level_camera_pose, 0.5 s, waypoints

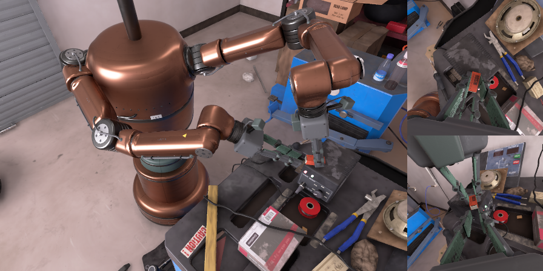R 244 608 477, 89 42 -16, -17 0 -98, 21. L 308 592 465, 33 94 -6, -18 0 -98, 22. Camera 718, -3 73 69, 100 3 0
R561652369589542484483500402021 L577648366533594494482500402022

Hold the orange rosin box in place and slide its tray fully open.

R562652369 L577648366533594494482500402018
